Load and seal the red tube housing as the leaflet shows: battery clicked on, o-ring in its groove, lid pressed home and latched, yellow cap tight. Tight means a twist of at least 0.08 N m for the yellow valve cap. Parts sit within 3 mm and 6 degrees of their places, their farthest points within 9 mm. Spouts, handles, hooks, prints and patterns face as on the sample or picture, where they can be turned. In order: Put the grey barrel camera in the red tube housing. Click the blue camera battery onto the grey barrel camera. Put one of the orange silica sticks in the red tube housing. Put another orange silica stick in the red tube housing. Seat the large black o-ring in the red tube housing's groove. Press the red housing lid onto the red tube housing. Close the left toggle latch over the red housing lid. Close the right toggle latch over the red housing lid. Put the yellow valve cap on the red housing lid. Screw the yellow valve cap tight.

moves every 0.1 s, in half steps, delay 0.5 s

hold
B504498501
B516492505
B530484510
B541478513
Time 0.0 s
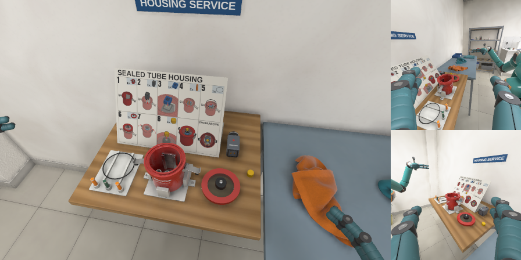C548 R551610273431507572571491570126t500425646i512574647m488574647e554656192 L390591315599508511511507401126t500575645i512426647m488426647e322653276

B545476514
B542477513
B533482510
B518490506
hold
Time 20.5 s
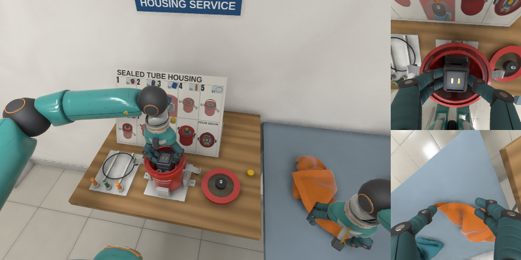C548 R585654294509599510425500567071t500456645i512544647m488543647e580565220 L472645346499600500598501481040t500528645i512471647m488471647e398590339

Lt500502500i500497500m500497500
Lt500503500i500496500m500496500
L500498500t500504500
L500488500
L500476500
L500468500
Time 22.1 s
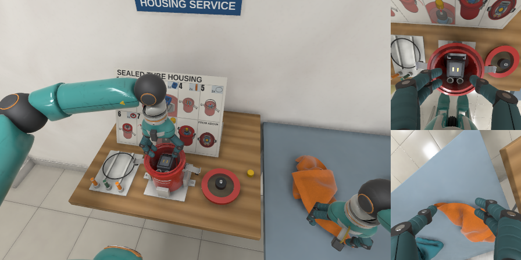C548 R585654294509599510425500567071t500456645i512544647m488543647e580565220 L471636346499600500598501481051t500535646i512466647m488466647e399586338

R500448500e503464488 L500444497e500456474
R499454498e516488485 L499454498e504460469
R500474500e530522487 L500478500e505474471
R501496502496500501500e528536494 L502502503497500502500e507494482
R500512500 L501516502496500501500
hold
L498494501
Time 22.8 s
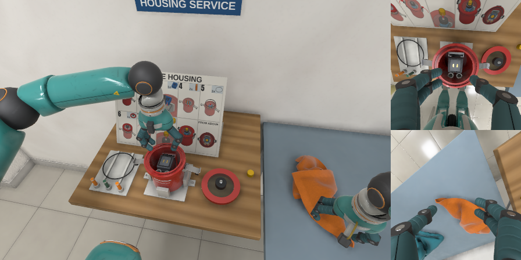C548 R585645294510599513425499567071t500456645i512544647m488543647e580559218 L471627345500600502598500481051t500535646i512466647m488466647e399580335

hold
hold
B502499504
L501498502 B506495514
B512491528
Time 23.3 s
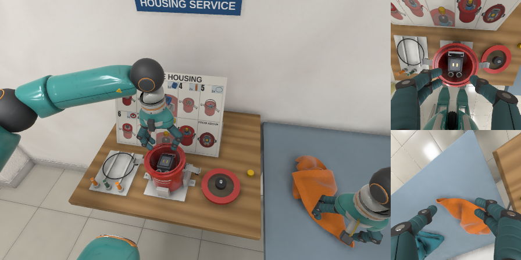C548 R585644295509599510425500567071t500456645i512544647m488543647e584563217 L471627346500600499598500481051t500535646i512466647m488466647e400578331

B518486541
B524483552
B528480561
B531478569
B533477573
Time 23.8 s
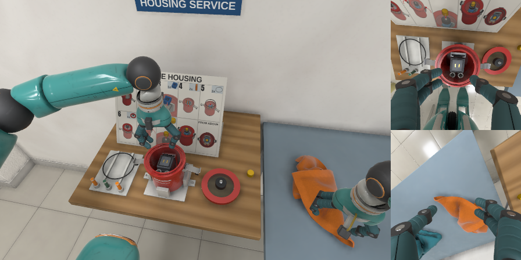C548 R585643299509599511424500565071t500456645i512544647m488543647e585563220 L470626347500600500599500484051t500535646i512466647m488466647e399578331

B535476576
B535476575
L498500501 B533477573
B530479568
B527481560
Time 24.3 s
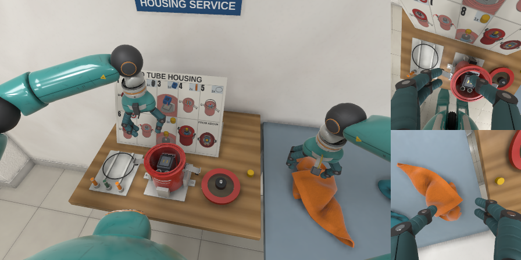C548 R579644340506599512411500546071t500456645i512544647m488543647e596563259 L456627362500600500600500506051t500535646i512466647m488466647e391578330

B523484551
B518487539
B512491527
B506496514
hold
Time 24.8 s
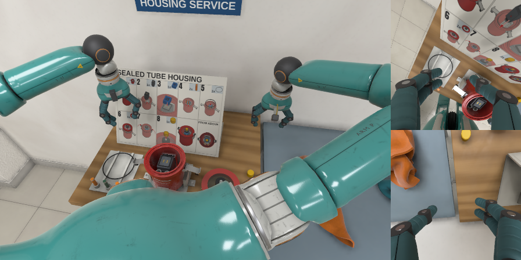C548 R560644387503599513402500521071t500456645i512544647m488543647e597563314 L435627375500600499595500532051t500535646i512466647m488466647e381578327

hold
hold
hold
hold
hold
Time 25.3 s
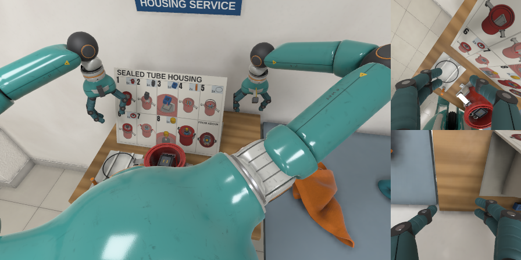C548 R548644404501599514401500510071t500456645i512544647m488543647e593563340 L426627379500600499591500542051t500535646i512466647m488466647e376578324

hold
R501510514497502500500t500496500i500503500m500504500
R503524533493504501500
R504538550488508501500i500503500
R503542559487508503500
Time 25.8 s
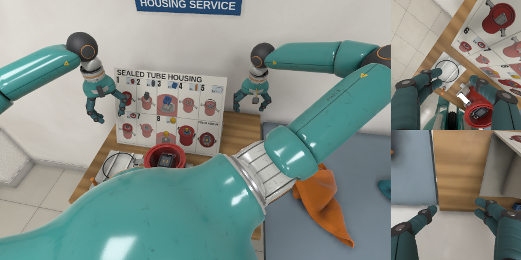C548 R548644403501599514401500510071t500456645i512544647m488543647e593563340 L426627378500600499591500542051t500535646i512466647m488466647e376578324

R491544557487508503500
R479538552488508501500
R461524538493504501500
R447510523
R443502514
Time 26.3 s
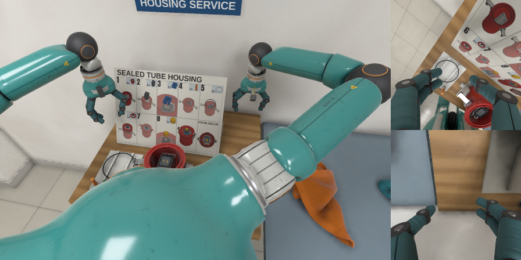C548 R549650411501600507401500514077t500452645i512546647m488547647e594577346 L426627378500600499591500542051t500535646i512466647m488466647e376578324

R443500511
R447500510
R452500510
R462500507
R472500506
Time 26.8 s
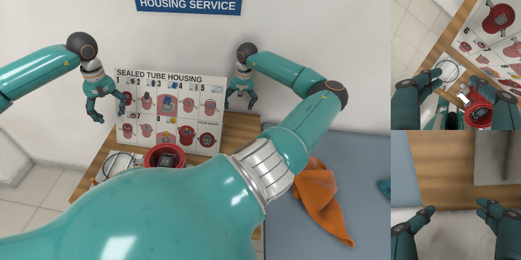C548 R538657421500600500402500518078t500452645i512547647m488547647e583599362 L426626378500600500591500542051t500535646i512466647m488466647e376578324

R485500504
hold
hold
hold
hold
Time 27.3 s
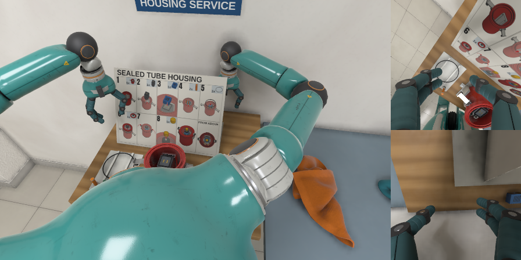C548 R527657423500600500402500518078t500452645i512547647m488547647e576603367 L426626378500600499591500542051t500535646i512466647m488466647e376578324

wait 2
Re501488502
Re502468503
Re502456503 L500500500
Re501454502
R499500498e500458503
Re497460502
Re495462504
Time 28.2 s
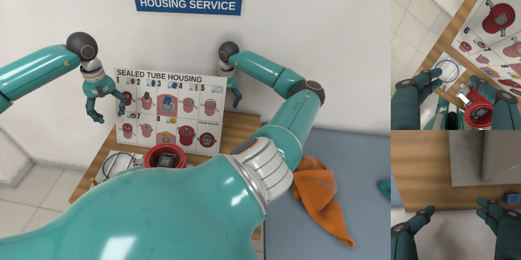C548 R526657424500600500402500518078t500452645i512547647m488547647e575602368 L426626378500600499591500542051t500535646i512466647m488466647e376578324

Re496460501
Re492466503
Re494462499
Re493466501
Re490468503
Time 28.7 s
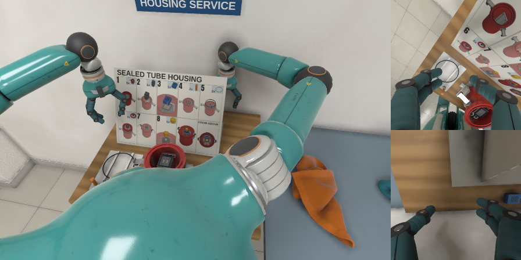C548 R526657423500600500402500518078t500452645i512547647m488547647e575591368 L426627378500600499591500542051t500535646i512466647m488466647e376578324

Re490472503
R500500500e490472503
Re488468501
Re485470504
R498498501500500500500e484470502
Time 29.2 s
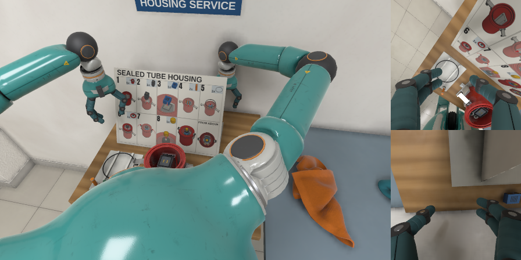C548 R526657424500600500402500518078t500452645i512547647m488547647e574581369 L426626378500600500591500542051t500535646i512466647m488466647e376577324

Re482472503
Re482472503
Re480468503
Re480470503
Re478468502
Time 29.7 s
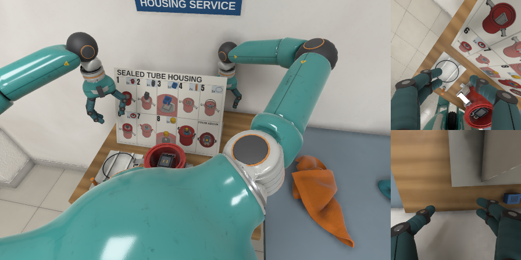C548 R526656424500600501402500518078t500452645i512547647m488547647e571573369 L426626378500600500591500542051t500535646i512466647m488466647e376578324

Re477472503
hold
hold
hold
hold
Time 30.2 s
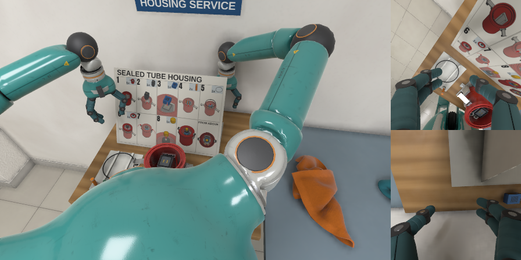C548 R526657424500600500402500518078t500452645i512547647m488547647e565563370 L426626378500600500591500542051t500535646i512466647m488466647e376578324

R481500502
R464500505e484514515
R445500510
R433500514
R424500516
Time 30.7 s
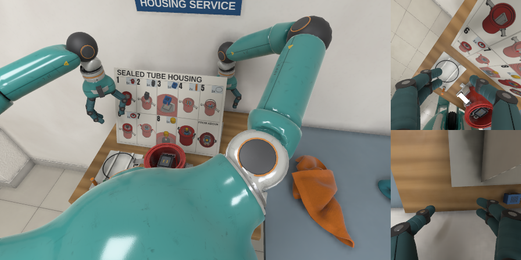C548 R526657424500600500402500518078t500452645i512547647m488547647e563561370 L426627378500600499591500542051t500535646i512466647m488466647e376578324

R423502514
R428506515
R435512515
R441518515
R448524515503500500500
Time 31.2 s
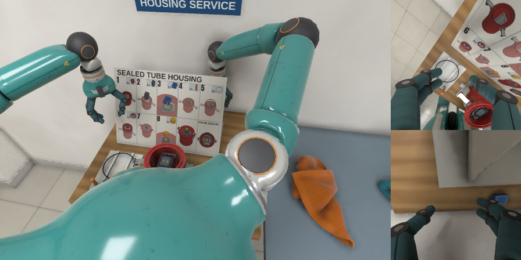C548 R515657426500600500402500518078t500452645i512547647m488547647e557563374 L426626378500600500591500542051t500535646i512466647m488466647e376578324

R454526513504500499500
R459522512
R467518510
R478514507503498500500
hold
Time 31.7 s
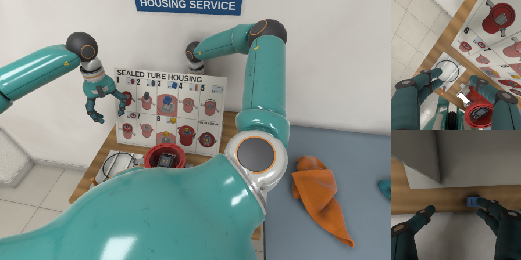C548 R496659430500600500402500518078t500452645i512547647m488547647e541567380 L426626378500600500591500542051t500535646i512466647m488466647e376578324

R498502501
hold
hold
hold
hold
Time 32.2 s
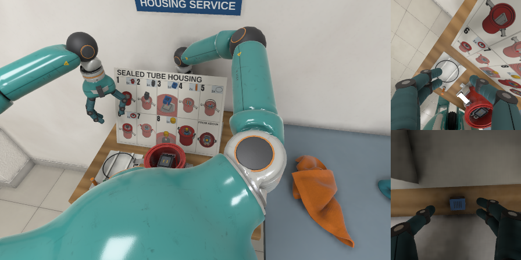C548 R486665433501600503401500517078t500452645i512547647m488547647e531571383 L426627378500600500591500542051t500535646i512466647m488466647e376578324

hold
R500512503502502499500t500506500i500495500m500495500
R501524507
R501528507503502500500
R501524504t500505500i500495500m500495500
R500520500t500505500i500495500m500495500
R500516500i500495500m500495500
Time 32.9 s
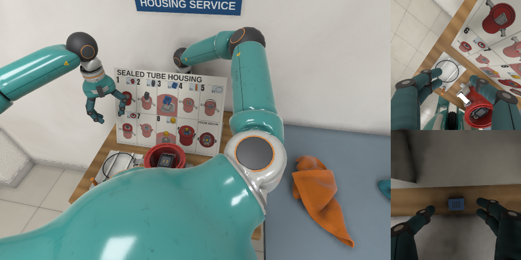C548 R486666433501600504402500518077t500452645i512546647m488547647e531572383 L426626378500600500591500542051t500535646i512466647m488466647e376578324

R498508501t500505500i500495500m500495500
R500504500t500505500i500495500m500495500
Rt500505500i500495500m500495500
Rt500505500i500495500m500495500
Rt500505500i500495500m500495500
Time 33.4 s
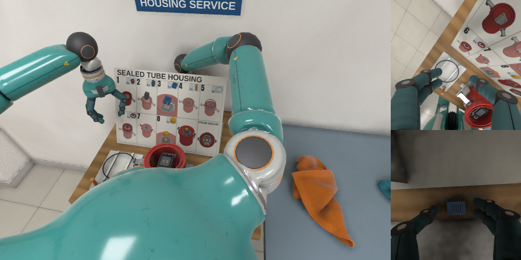C548 R486671434501600505402500518062t500460645i512539647m488540647e530575384 L426626378500600500591500542051t500535646i512466647m488466647e376578324

Rt500505500i500495500m500495500
Rt500505500i500495500m500494500
Rt500505500i500495500m500494500
Rt500505500i500494500m500494500
Rt500505500i500494500m500494500
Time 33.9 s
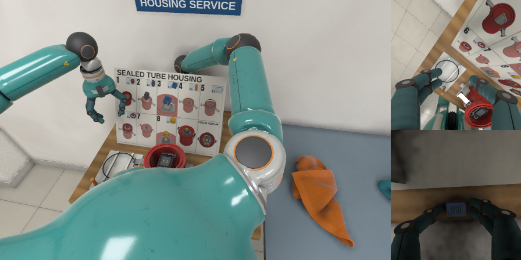C548 R486672434501600505402500518049t500467645i512533647m488533647e530576384 L426626378500600500591500542051t500535646i512466647m488466647e376578324

Rt500505500i500494500m500494500
Rt500501500i500499500m500498500
Rt500515495i500489496m500489496
Rt500528487i500479491m500478491
R500498500t500537480i500471487m500471487
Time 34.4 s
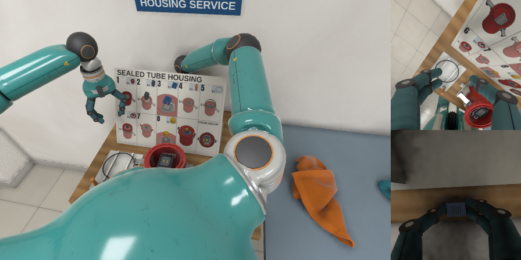C548 R486672434501600505402500518034t500474645i512525647m488525647e530576384 L426627378500600500591500542051t500535646i512466647m488466647e376578324

R504482495 L494500499508506501500
R510462490497500500500m500471488 L488500497514514502500
R520448487496500501500 L471498495520518502500
R533444484494500502500 L454496493522522503500
R548446483496500501500 L438494492524522504500
R559456482496500501500 L428494492524522504500
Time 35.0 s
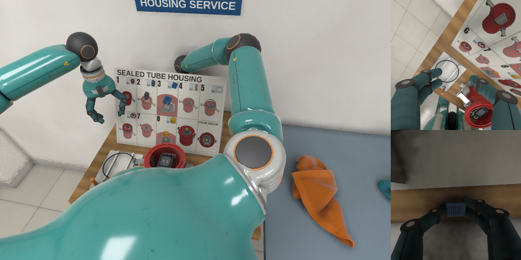C548 R486672434501600505402500518030t500476645i512523646m488523646e530576384 L426627378500600499591500542051t500535646i512466647m488466647e376578324

R575474482 L423498492525522503500
R585488482e564480475 L420500491525524503500
R591496483 L417502491524524504500
R591498483 L417506491524522504500
R591500483 L418512493524522504500
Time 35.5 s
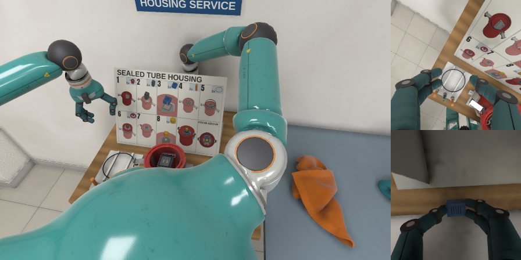C548 R495658430500600501402500519029t500477644i512523646m488523646e542566380 L414626377499598520597496524051t500535646i512466647m488466647e361578312

R591500483e571512465 L423514492522522503500
R589498481e571512460 L431514493521520501500
R584494478 L445514494520516502500
R567490469502500499500 L461516495514512502500
R547482466506500498500e559504452 L473506498510508503500
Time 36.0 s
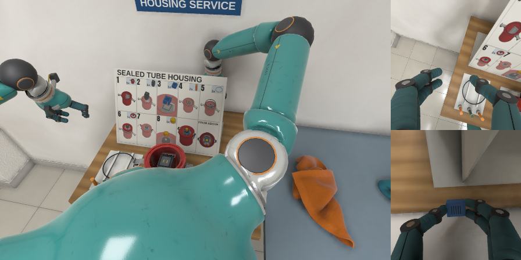C548 R518656425499600500402499519029t500477644i512523646m488523646e561563372 L393626375502591542600497502051t500535646i512466647m488466647e345582290

R531482468e545506460 L486504498
R517488477502500499500
R506492488
hold
hold
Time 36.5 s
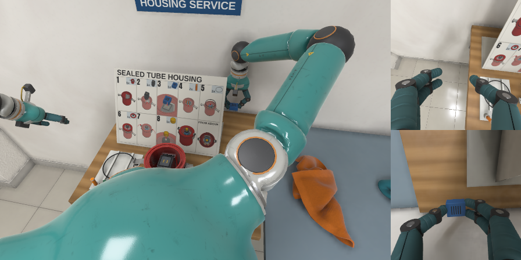C548 R539654419500600502402499519029t500477644i512523646m488523646e579565360 L378629374508583556599500486051t500535646i512466647m488466647e339585274

L500500500
B499500499
B496503492
B491509480
B485516465
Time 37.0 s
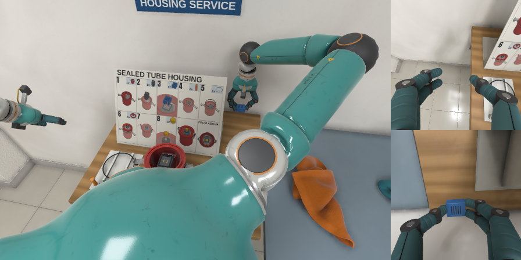C548 R542652414501600503402500519029t500477644i512523646m488523646e582565356 L377630374508582557599500485051t500535646i512466647m488466647e339585274

B478522452
B473527441
B470530433
B469532428
B468534426
B469533427
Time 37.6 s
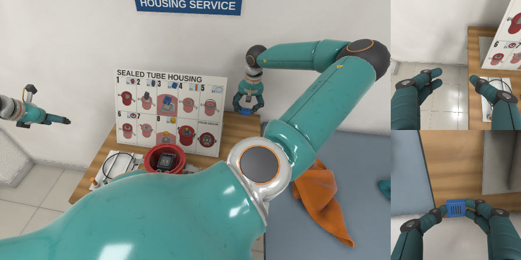C548 R549652406501600503403500524029t500477644i512523646m488523646e585565345 L381630375511582556598500480051t500535646i512466647m488466647e338585277

B471531432
B474527440
B478522450
B483517461
B489511475
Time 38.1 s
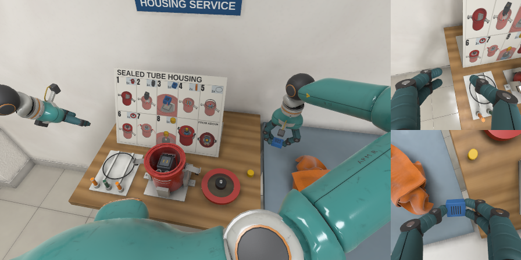C548 R570652363501600503412500547029t500477644i512523646m488523646e590565295 L400630374525582551590501456051t500535646i512466647m488466647e334585291

hold
hold
hold
hold
hold
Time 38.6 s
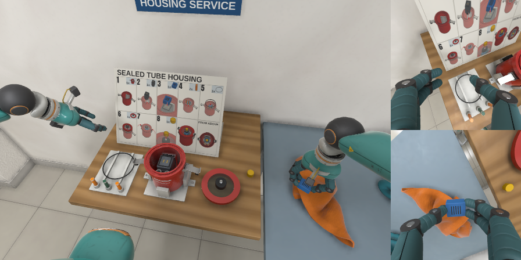C548 R579651323502600503424500565029t500477644i512523646m488523646e585565253 L415630370535582545579501438051t500535646i512466647m488466647e333585303

hold
hold
hold
R496500501500488500500
R488496501500474500500
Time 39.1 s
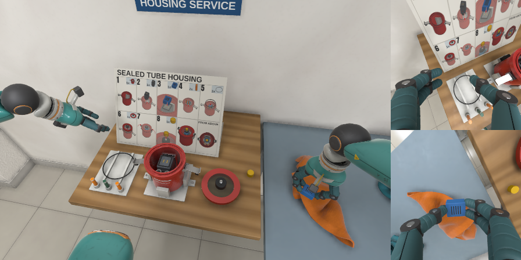C548 R580652321502600502425500566029t500477644i512523646m488523646e584565250 L416630370536582545578500437051t500535646i512466647m488466647e333585304

R476494506500460500500
R463492508500452500500
R437484513500448500500
R413476519500450500500
R400470522503452500500
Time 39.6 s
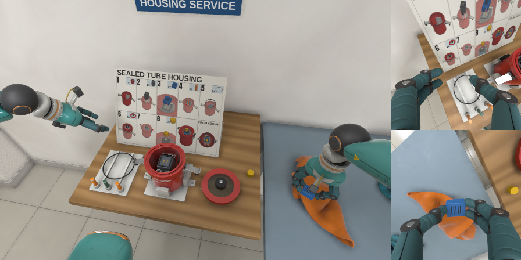C548 R579652321502600502421500561029t500477644i512523646m488523646e584565250 L416630370536582545578500437051t500535646i512466647m488466647e333585304

R396470522501454502500e479476544
R394470524500456500500
R394470527500456500500
R394474524500456500500
R394474524501456502500
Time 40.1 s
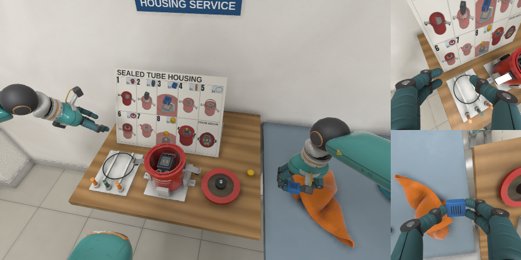C548 R566648324501600503403500526029t500477644i512523646m488523646e583564254 L416630370536582545578501437051t500535646i512466647m488466647e333585304

R394476524501454502500
R393478525500454500500e448478563
R393482525500456500500
R393484525501456502500
R392486523501454502500
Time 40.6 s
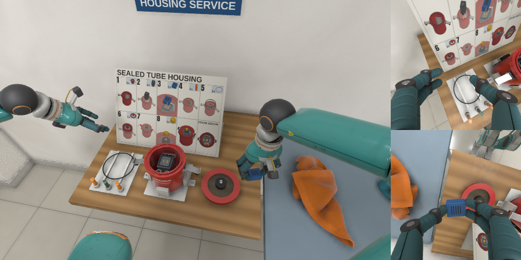C548 R537640330499600503401500484029t500477644i512523646m488523646e575558268 L416630370536582545578500437051t500535646i512466647m488466647e333585304

R392486523500454500500
R393488525500454500500
R396490525501454502500e424500552
R410502521501452502500
R431514516501448502500
